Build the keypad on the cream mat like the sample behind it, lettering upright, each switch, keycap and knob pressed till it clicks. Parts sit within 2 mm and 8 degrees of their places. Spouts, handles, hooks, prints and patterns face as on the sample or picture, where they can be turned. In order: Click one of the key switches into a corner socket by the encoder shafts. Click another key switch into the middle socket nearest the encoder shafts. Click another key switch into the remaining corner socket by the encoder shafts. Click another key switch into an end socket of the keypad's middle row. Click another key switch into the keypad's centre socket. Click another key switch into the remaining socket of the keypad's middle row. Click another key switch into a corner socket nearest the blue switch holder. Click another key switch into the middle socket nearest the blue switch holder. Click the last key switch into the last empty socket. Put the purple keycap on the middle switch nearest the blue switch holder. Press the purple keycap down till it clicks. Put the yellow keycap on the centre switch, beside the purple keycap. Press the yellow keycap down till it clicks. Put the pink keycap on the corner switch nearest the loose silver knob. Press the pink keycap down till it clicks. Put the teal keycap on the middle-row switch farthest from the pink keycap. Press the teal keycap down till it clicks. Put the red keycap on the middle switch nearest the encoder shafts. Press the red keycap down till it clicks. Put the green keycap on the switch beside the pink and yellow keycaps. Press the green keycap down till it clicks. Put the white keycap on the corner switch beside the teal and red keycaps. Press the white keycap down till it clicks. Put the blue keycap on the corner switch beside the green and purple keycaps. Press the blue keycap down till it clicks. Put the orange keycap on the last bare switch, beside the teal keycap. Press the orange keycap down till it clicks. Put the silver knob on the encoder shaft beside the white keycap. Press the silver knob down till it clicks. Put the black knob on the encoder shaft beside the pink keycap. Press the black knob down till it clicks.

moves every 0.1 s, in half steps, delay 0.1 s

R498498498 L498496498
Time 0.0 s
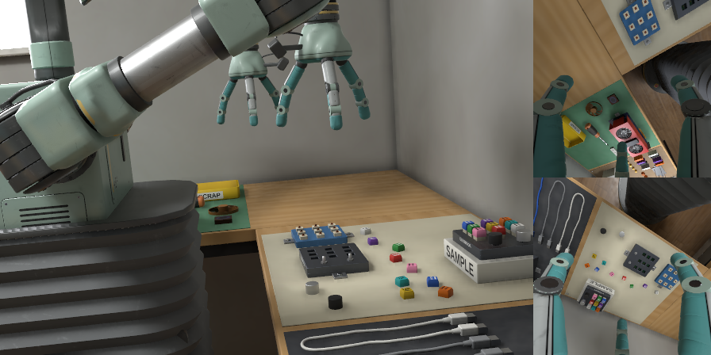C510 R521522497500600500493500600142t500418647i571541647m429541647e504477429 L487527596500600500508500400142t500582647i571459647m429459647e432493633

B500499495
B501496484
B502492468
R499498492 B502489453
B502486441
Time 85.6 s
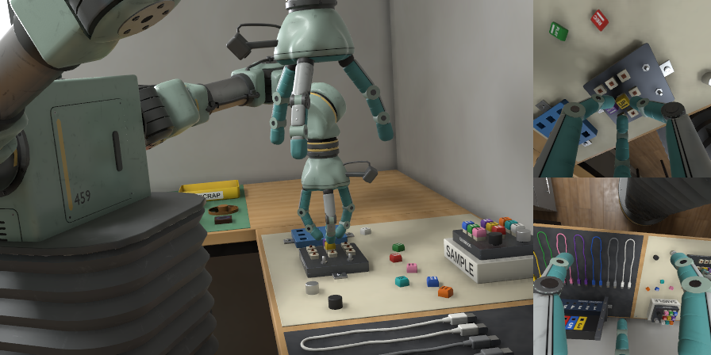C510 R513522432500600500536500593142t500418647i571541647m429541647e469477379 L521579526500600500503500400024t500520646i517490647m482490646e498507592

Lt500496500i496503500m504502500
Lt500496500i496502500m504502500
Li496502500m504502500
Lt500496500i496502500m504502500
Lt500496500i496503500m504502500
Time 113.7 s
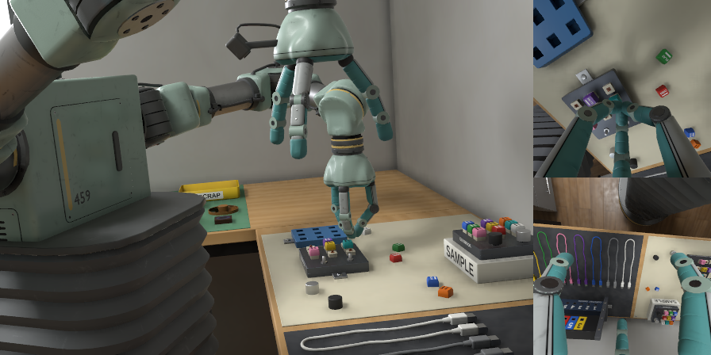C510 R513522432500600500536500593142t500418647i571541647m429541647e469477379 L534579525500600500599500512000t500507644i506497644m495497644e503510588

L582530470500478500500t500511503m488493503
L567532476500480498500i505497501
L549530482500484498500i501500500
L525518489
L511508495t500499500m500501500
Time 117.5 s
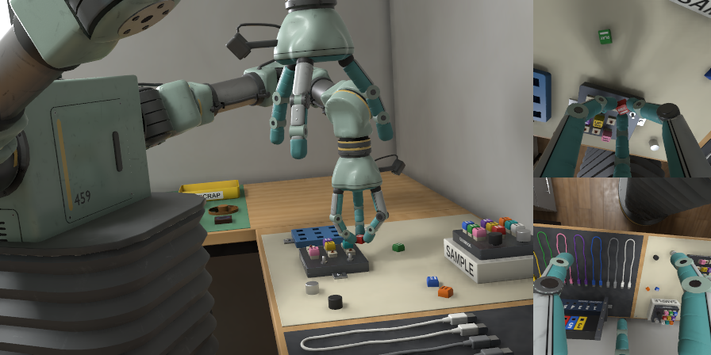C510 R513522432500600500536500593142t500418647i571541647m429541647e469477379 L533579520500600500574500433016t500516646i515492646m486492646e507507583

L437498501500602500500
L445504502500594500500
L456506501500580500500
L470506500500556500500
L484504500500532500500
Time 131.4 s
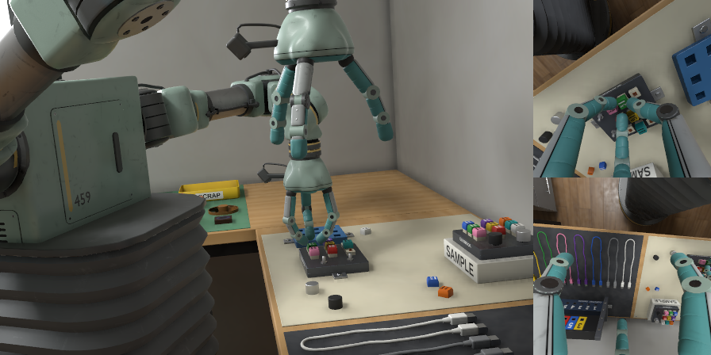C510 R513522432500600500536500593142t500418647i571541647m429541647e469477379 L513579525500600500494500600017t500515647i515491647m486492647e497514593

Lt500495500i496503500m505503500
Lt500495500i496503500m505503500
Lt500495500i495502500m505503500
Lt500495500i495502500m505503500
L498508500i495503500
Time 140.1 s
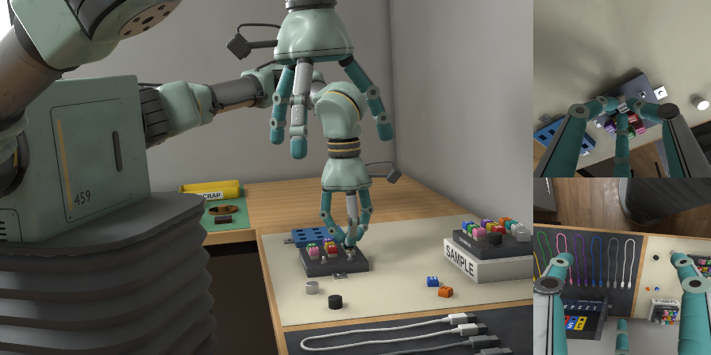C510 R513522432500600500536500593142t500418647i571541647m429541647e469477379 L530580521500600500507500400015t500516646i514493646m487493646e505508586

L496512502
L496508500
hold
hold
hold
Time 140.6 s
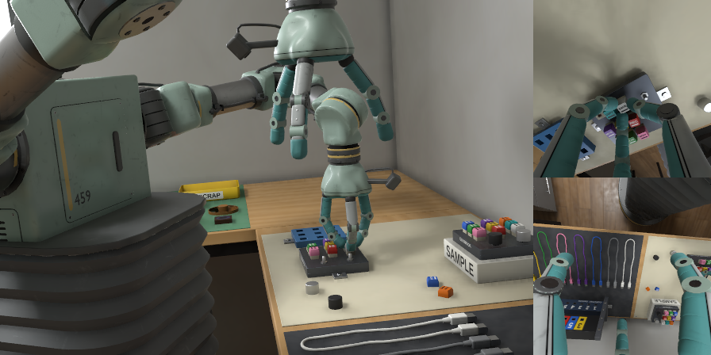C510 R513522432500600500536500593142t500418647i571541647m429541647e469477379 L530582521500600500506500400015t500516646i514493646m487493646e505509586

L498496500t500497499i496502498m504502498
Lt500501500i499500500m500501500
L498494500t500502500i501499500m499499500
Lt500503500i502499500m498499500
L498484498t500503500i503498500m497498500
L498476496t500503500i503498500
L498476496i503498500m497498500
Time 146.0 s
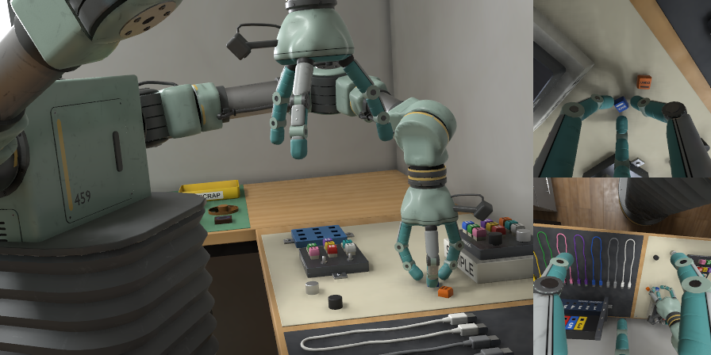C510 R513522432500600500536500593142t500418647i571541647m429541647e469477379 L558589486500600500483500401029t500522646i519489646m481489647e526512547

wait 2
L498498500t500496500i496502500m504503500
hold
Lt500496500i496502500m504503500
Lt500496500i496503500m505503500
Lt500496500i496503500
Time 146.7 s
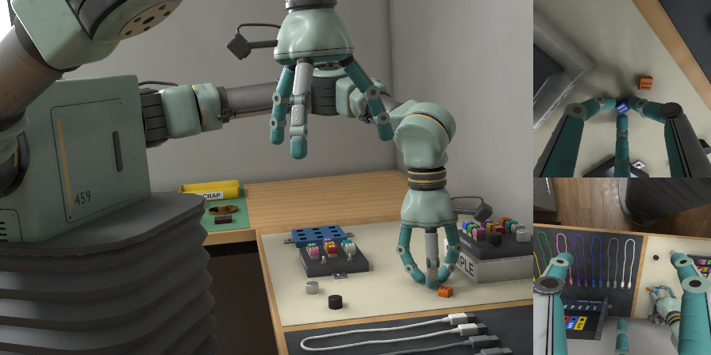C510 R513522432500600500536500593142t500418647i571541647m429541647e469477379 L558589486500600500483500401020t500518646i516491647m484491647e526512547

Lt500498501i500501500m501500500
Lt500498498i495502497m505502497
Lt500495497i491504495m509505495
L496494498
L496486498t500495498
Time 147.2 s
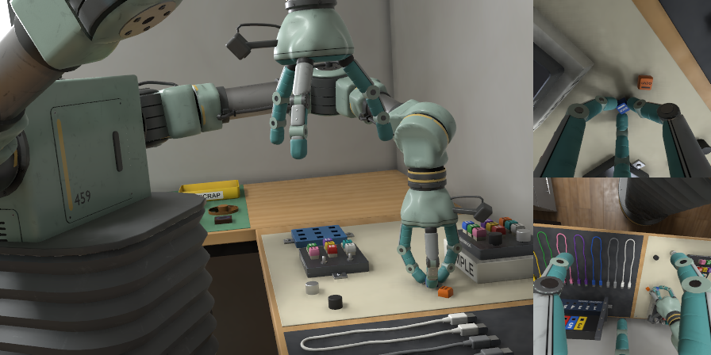C510 R513522432500600500536500593142t500418647i571541647m429541647e469477379 L558589486500600500483500401017t500517646i514492646m486492647e526512547

L492478503500492500500
L484476512500476500500
L473476523500452500500e491486527
L462478534500428500500
L455478541500412500500
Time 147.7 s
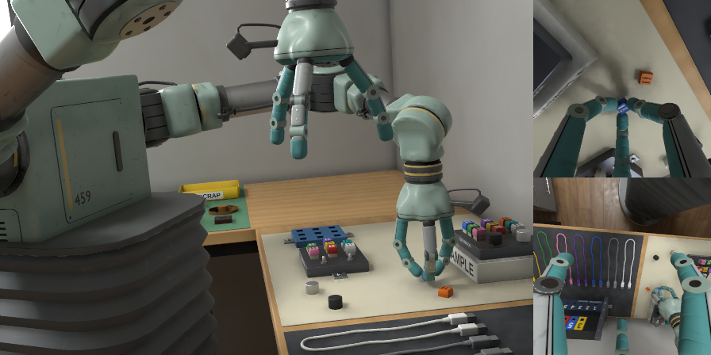C510 R513522432500600500536500593142t500418647i571541647m429541647e469477379 L557586488500600500494500400016t500516646i514492646m486493646e525510549

L452480545500404500500
L452480545500402500500
L450482544502402502500
L450482544502402502500
L450484544502400500500
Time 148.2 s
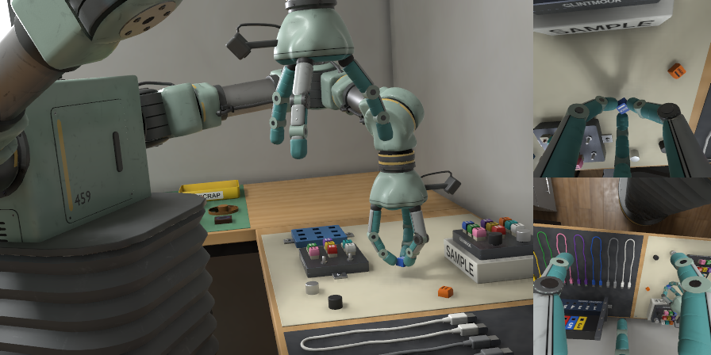C510 R513522432500600500536500593142t500418647i571541647m429541647e469477379 L548583497500600499556499417016t500516646i514492646m486493646e521510561

L450484544500400500500
L450484544500400500500
L450484544500400500500
L450484544500400500500
L450486544500400500500
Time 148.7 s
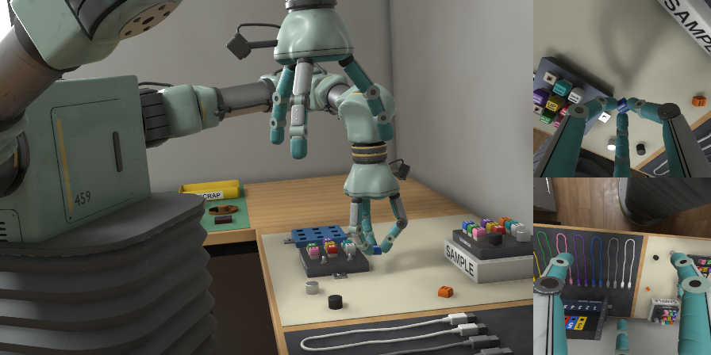C510 R513522432500600500536500593142t500418647i571541647m429541647e469477379 L538580506500600500596500472016t500516646i514492646m486493646e515512572

L450486544500402502500
L450486544500402500500
L448488544502402502500
L448492544502400500500
L450494544500400500500e461510542
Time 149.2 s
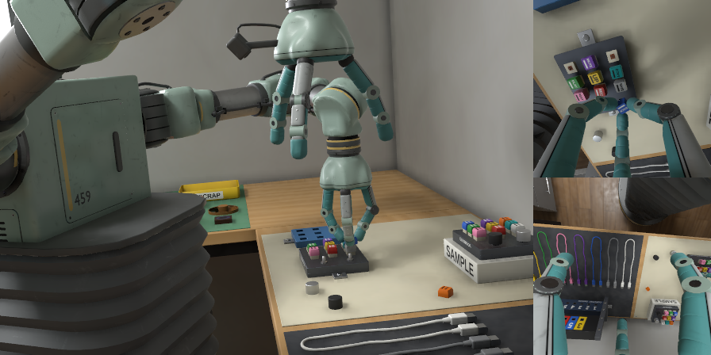C510 R513522432500600500536500593142t500418647i571541647m429541647e469478379 L528578515500600500591500541016t500516646i514492646m486493646e508515583

L450498546500400500500e456508545
L450500546500400500500e454506545
L450502544500402502500
L451504542500402502500
L457504537500408500500
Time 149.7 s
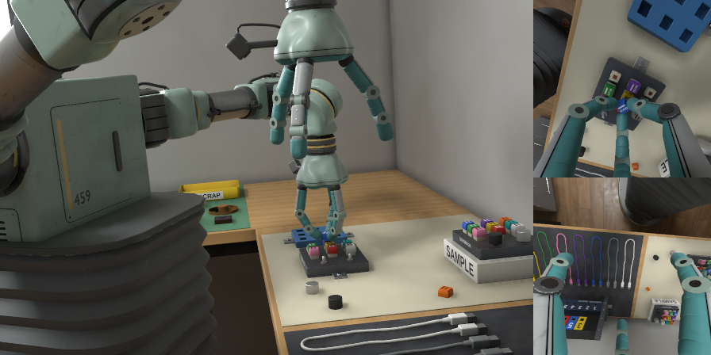C510 R513522432500600500536500593142t500418647i571541647m429541647e469477379 L519578525500600500543500590016t500516646i514492646m486493646e499517592

L466506530502422500500
L476504519502444500500
L485502510500468500500
hold
hold
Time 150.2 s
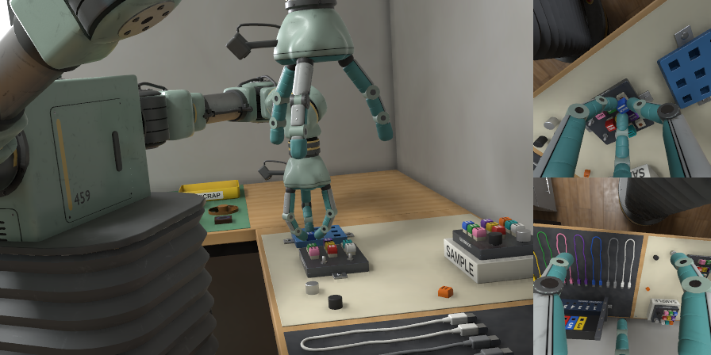C510 R513522432500600500536500593142t500418647i571541647m429541647e469478379 L512579531500600500493500600016t500516646i514492646m486493646e491518598

hold
hold
L498506498500504500500
L498514496500508500500
L498518496
L498516496
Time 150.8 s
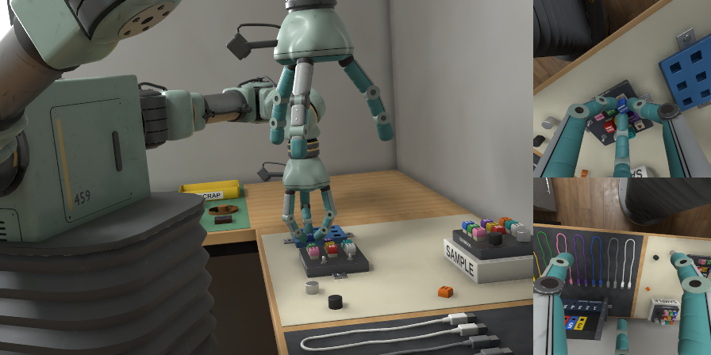C510 R513522432500600500536500593142t500418647i571541647m429541647e469478379 L512580531500600500494500600016t500516646i514492646m486493646e491519598

hold
hold
hold
hold
Lt500496498i495503498m506503497
L498496500t500499499i498501499m502501499
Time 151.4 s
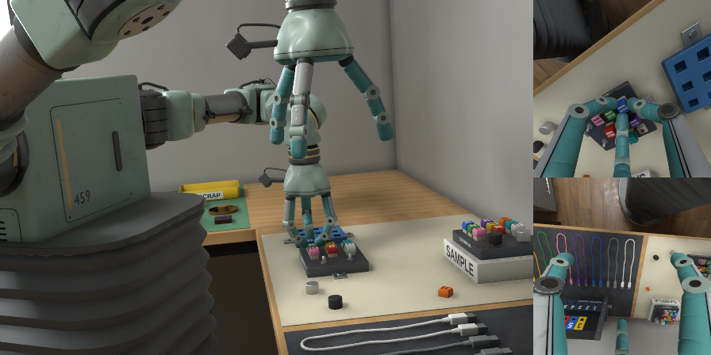C510 R513522432500600500536500593142t500418647i571541647m429541647e469478379 L512583531500600500496500600016t500516646i514492646m486493646e492519598

Lt500501500i501500500m499500500
L498494500t500502500i502499500m498499500
L498484500t500503500i503498500m497498500
L496474500t500503500
L496476500m497498500
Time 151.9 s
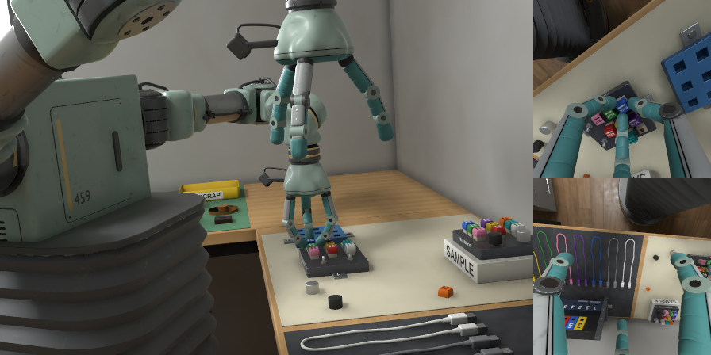C510 R513522432500600500536500593142t500418647i571541647m429541647e469478379 L512582531500600500496500600021t500519646i516491646m484491647e492519598

Li501499500
Lt500501500i501499500
Lm499499500
Lt500501501
hold
Lt500496500i496502500m504502500
Lt500495500
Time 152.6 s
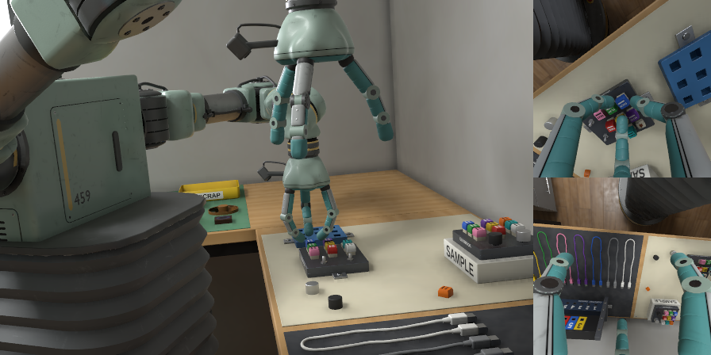C510 R513522432500600500536500593142t500418647i571541647m429541647e469478379 L512579531500600500496500600027t500522647i519489646m481489647e492518598

Lt500495500i496502500m505503500
Lt500495500i496503500m505503500
Lt500495500i496503500m505503500
Lt500495500i496503500m505503500
Lt500495500i495502500m505503500
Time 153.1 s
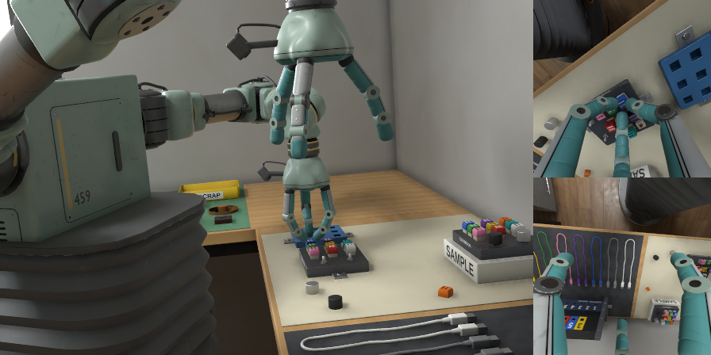C510 R513522432500600500536500593142t500418647i571541647m429541647e469478379 L512579531500600500496500600012t500513647i513493647m488493647e492518598

Lt500495500i495502500m505503500
Lt500495500i495502500m505503500
Lt500495500i495503500m505503500
L498506498t500499499i499501499m502501499
L498524498t500495498i494504497m507504496
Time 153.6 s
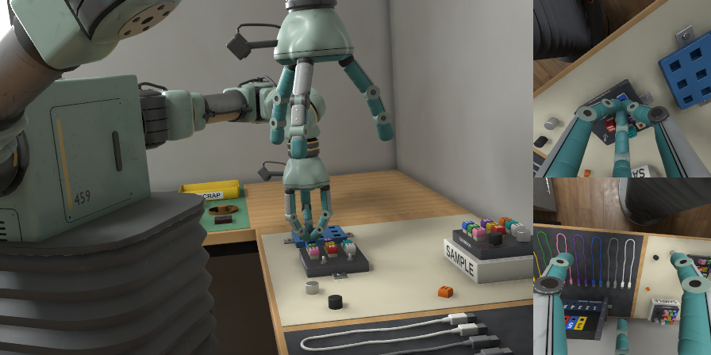C510 R513522432500600500536500593142t500418647i571541647m429541647e469478379 L512579531500600500496500600000t500508648i507495648m493496648e492518598

L498532500m507504496
L496530500t500487494i485508491m515509491
L498518500502500502500t500473482i468518472m533519471
L498502500t500462467i458524448m543525447
L498492500t500461464i457525444m543525443
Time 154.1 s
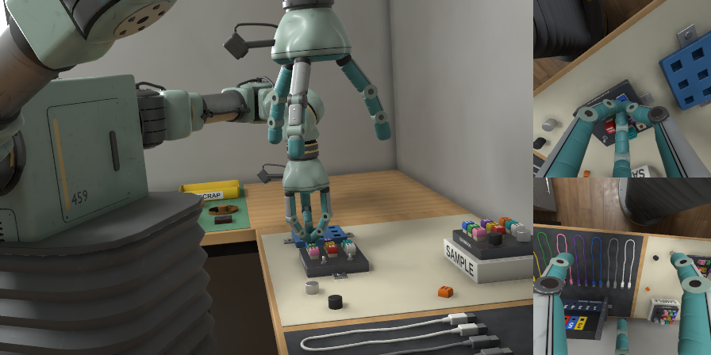C510 R513522432500600500536500593142t500418647i571541647m429541647e470478379 L513581531501600500496500600000t500506646i505497646m495497646e492519597

Lt500462465i458524445
hold
Lm543525444
hold
hold
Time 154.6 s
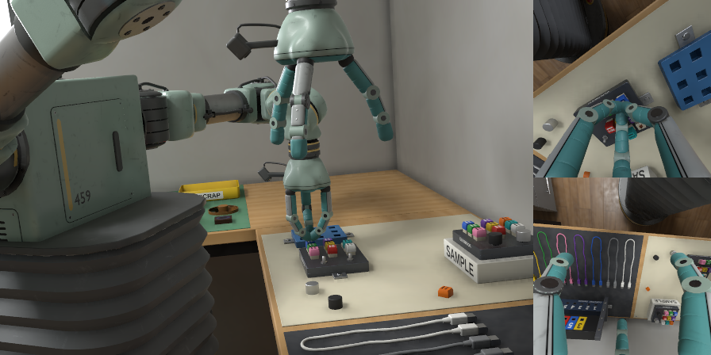C510 R513522432500600500536500593142t500418647i571541647m429541647e469478379 L512580531500600500496500600000t500505645i505497646m496497646e492519598

L512492481500506500500t500463467i459524447m542525445
L529488463500514500500t500473478i467519464m534520463
L550486437500524500500t500497494i492506490m509505490e569492444
Re504500502 L566488419500532500500t500516500i513493500m487492500e584490423
L578492407500536500500t500518501i516492501m484490501e591492410
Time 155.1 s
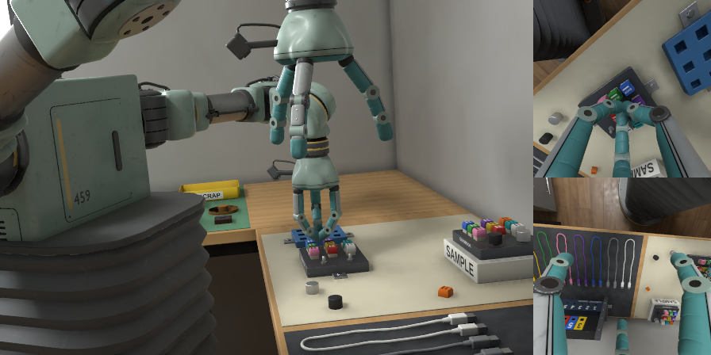C510 R513522432500600500536500593142t500418647i571541647m429541647e469477379 L518578525500600500504500600000t500507644i506497644m495497645e497518593

L582498401500538500500e588496402
L585502397498538498500t500507502i508495502m492495502e583498397
L585508397498540498500t500501501e575498394
L585512397498540498500m499500500e569500391
L585514397500538498500e562502387
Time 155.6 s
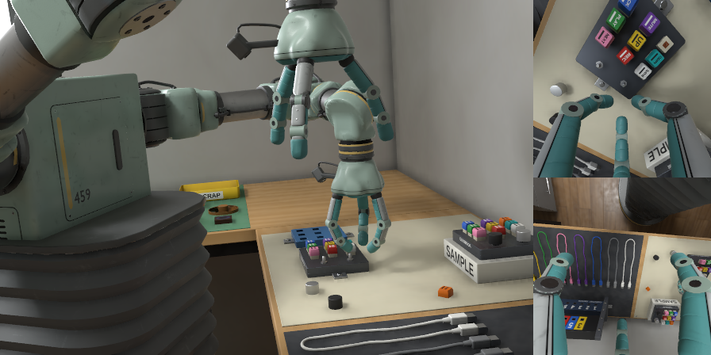C510 R513522432500600500536500593142t500418647i571541647m429541647e469477379 L537580502499600500534500594031t500523647i520489646m480488647e517517570

L585516397500538498500e556504384
L585518399500538498500t500499500i499500500m501501500e550506381
L582518403500538498500e542506382
L575518408498538498500e534506385
L562518423498534498500
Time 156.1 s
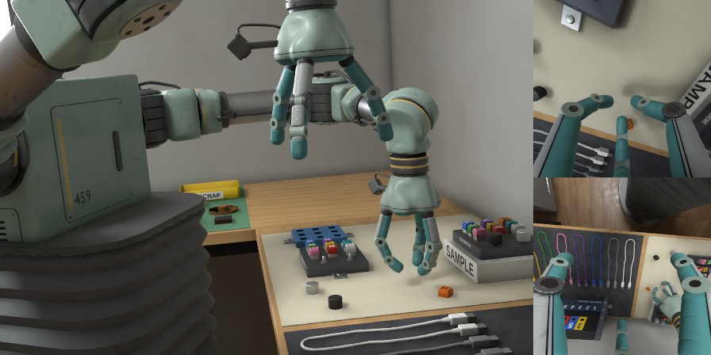C510 R513522432500600500536500593142t500418647i571541647m429541647e469477379 L554584482499600501558500582029t500522647i520489646m481489646e527517546

L547516441498526498500
L526510465500516498500
L512504483500508500500
hold
hold
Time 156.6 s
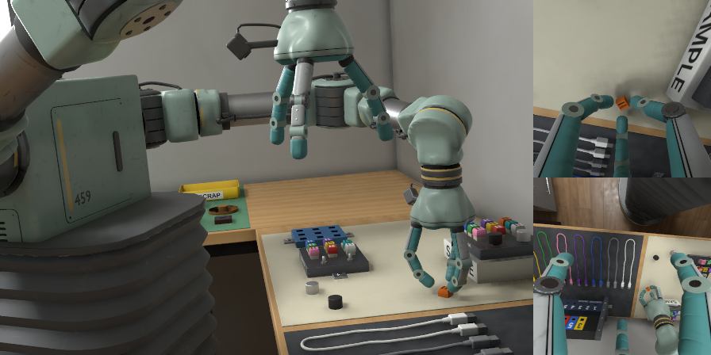C510 R513522432500600500536500593142t500418647i571541647m429541647e469477379 L561586474499600500567500574029t500522647i520489646m481489646e529518536

L498498500
hold
L496504500
L496514498
L494518497
hold
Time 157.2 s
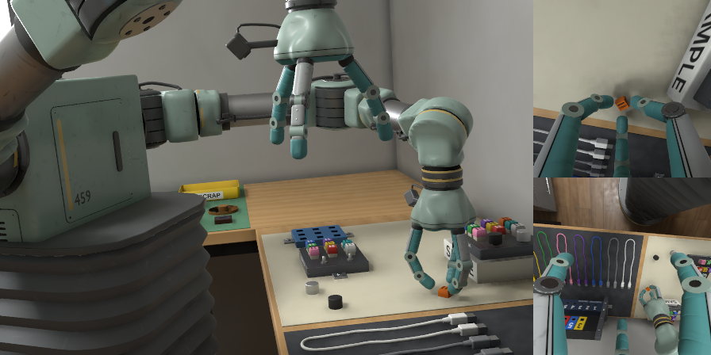C510 R513522432500600500536500593142t500418647i571541647m429541647e469477379 L561587474499600500567500574029t500522647i520489646m481489646e529519536

L496504500
hold
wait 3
Lt500496500i497502500m503502500
Lt500495500i496502500m504502500
Lt500495500m504502500
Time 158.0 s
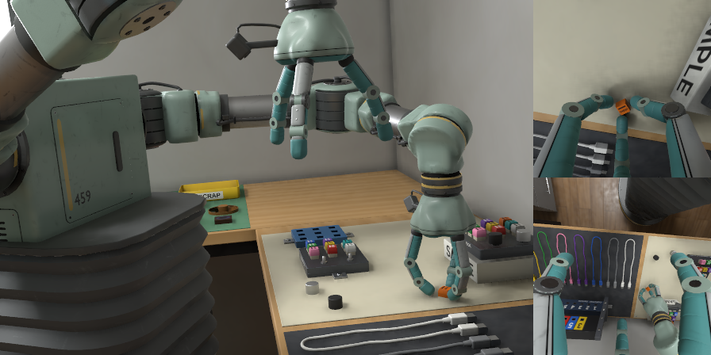C510 R513522432500600500536500593142t500418647i571541647m429541647e469477379 L561589474500600500567500574026t500520647i518490646m482490647e529520536

Lt500495500i496502500m504502500
Lt500495500i496502500m504503500
Lt500499500i496502500m504503500
Lt500497498i497502498m504502498
Lt500494496i493504495m508504495
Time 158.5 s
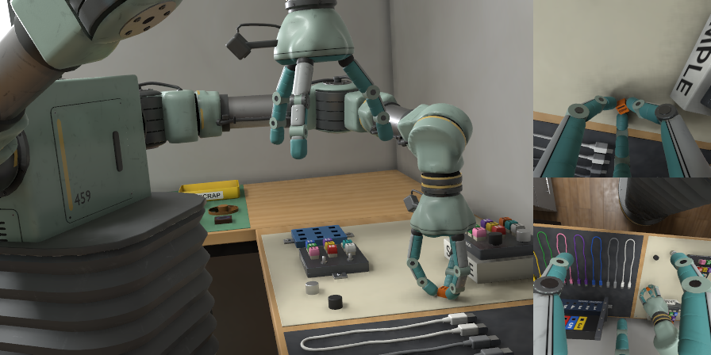C510 R513522432500600500536500593142t500418647i571541647m429541647e469477379 L561589474500600500567500574018t500516647i515491647m485492647e529520536

Lt500493496i492504495
L498490500t500494497m508504496
L496482503500498498500t500495498m507504496
L485472522500492498500
L470468549500482498500
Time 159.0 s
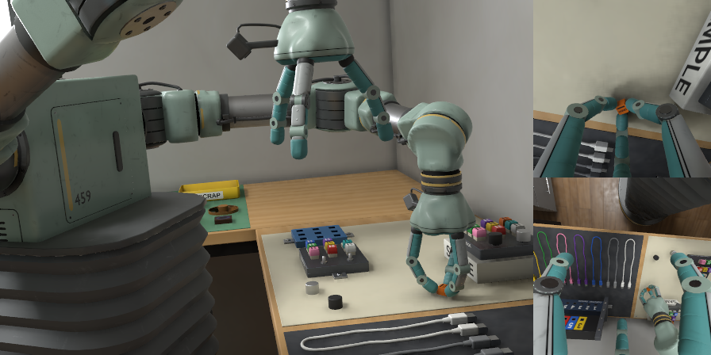C510 R513522432500600500536500593142t500418647i571541647m429541647e469477379 L560588475500600500567500575016t500515646i515492646m486492646e528519537

L454468579500472500500
L444470600500462500500
L436472613500456500500
L434474617500454500500
L432476617500452502500
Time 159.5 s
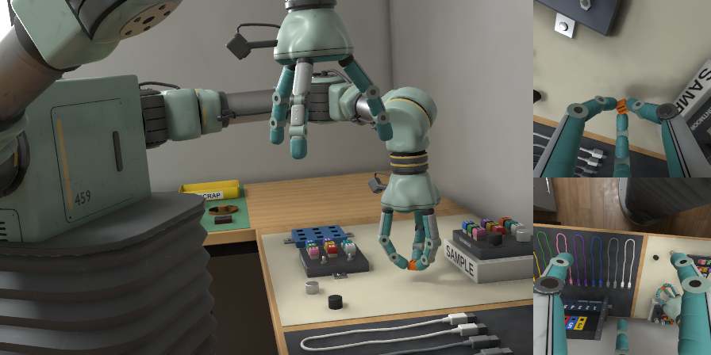C510 R513522432500600500536500593142t500418647i571541647m429541647e469477379 L551582492501600500549500587016t500515646i515492646m486492646e524517554

L432476617500452502500
L434478617500452502500
L434480617500454500500
L434486613502454500500
L437492607502454500500
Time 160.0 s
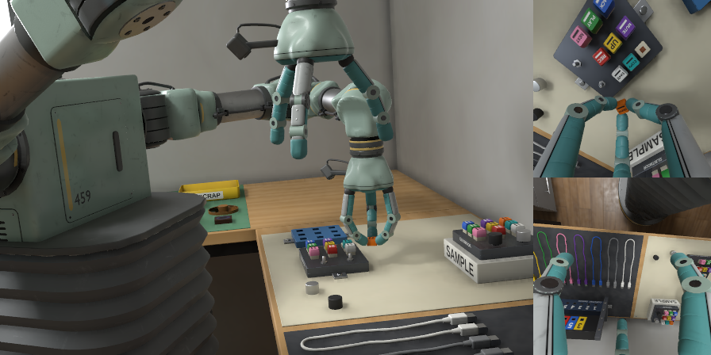C510 R513522432500600500536500593142t500418647i571541647m429541647e469477379 L538579516500600499517500599016t500515646i515492646m486492646e511517579

L447500588502460500500
L459506570500468502500
L475506541500480502500
L485502520
hold
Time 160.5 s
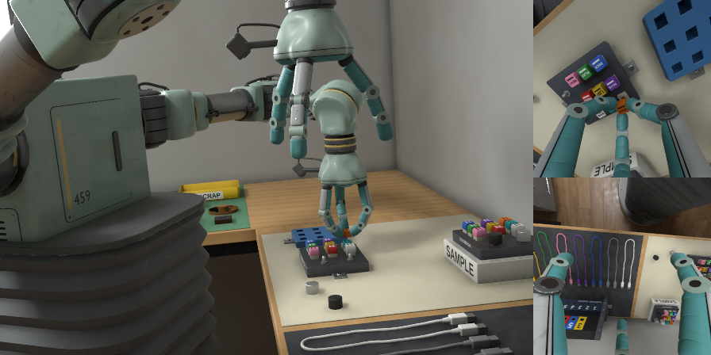C510 R513522432500600500536500593142t500418647i571541647m429541647e469477379 L529579532500600500493500600016t500515646i515492646m486492646e497518594

Li492505497m507502497
hold
hold
L498504498500494498500
L498512498500488498500
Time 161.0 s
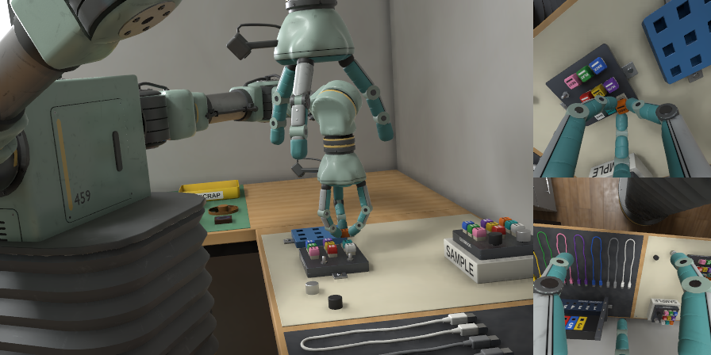C510 R513522432500600500536500593142t500418647i571541647m429541647e469477379 L529579532500600500492500600016t500515646i515492647m487492646e496518594

L498518498
L498516498
L498510500
L498504500500498500500i491504495m507503497
hold
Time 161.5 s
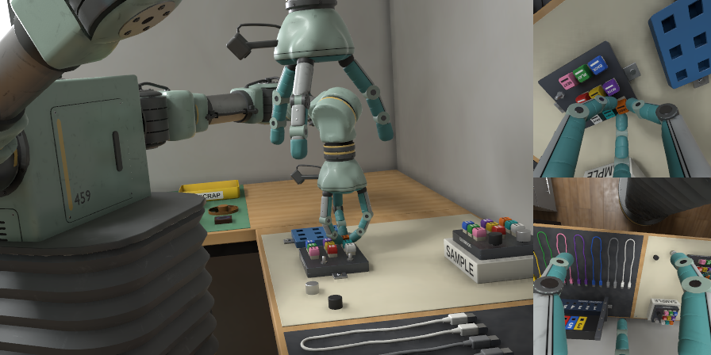C510 R513522432500600500536500593142t500418647i571541647m429541647e469477379 L529583532500600500487500599016t500515646i515492646m487492646e496519594

hold
hold
L498496498t500498499i496502498m503502498
L498494498t500501500i500500501m501500500
Lt500502500i501499500m499499500
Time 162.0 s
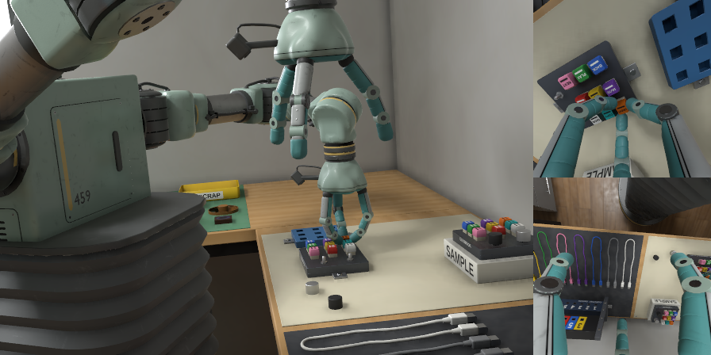C510 R513522432500600500536500593142t500418647i571541647m429541647e469477379 L529583532500600500486500599017t500515646i516492646m486492646e496519594

L498492500t500503500i502499500m498498500
L498484498t500503500i503498499m496498500
L496476498t500503500m497498500
L496478498t500503500
L496484498m498499500
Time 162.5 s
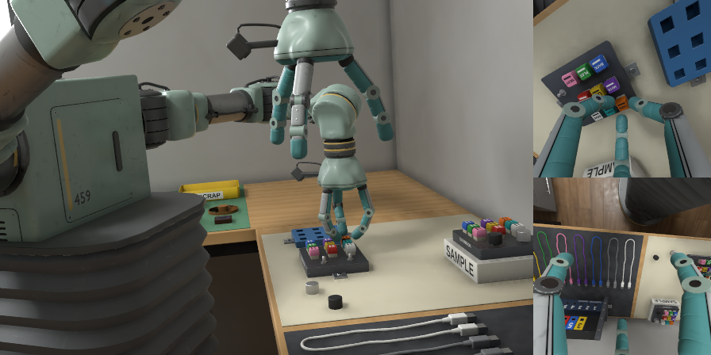C510 R513522432500600500536500593142t500418647i571541647m429541647e469477379 L529580532500600500486500599024t500519646i519490646m483489646e496519594

Lt500502500
hold
Li500500501
hold
Lt500496500i496502500m503502500
Li495502500
Li495502500
Lt500496500i496502500m503502500
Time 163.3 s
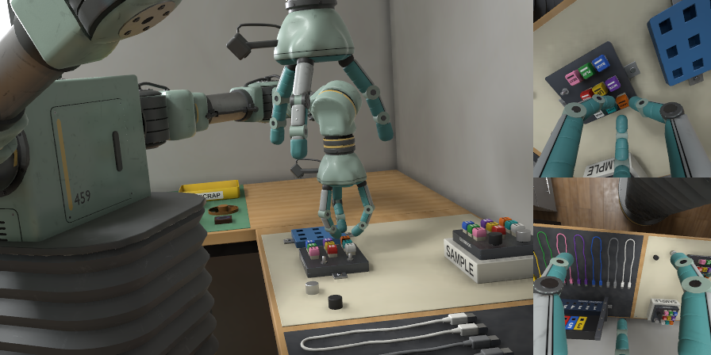C510 R513522432500600500536500593142t500418647i571541647m429541647e469477379 L529579532500600500486500599023t500519646i517491647m483490646e496518594

Lt500496501i495503500m503502501
Li495503500m503502501
Lt500496500i495503500m504503500
Lt500494500i495503500m505503500
Li495503500m505503500
